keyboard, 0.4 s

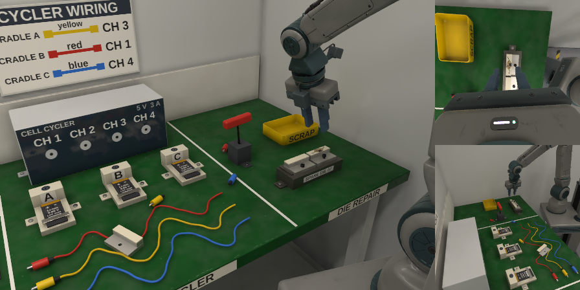R 230 364 774, 28 94 18, 63 -4 -77, 34. Camera 489, -1 47 88, 100 2 0

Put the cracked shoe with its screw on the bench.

> d11 f17 w2 i2 e5 j1
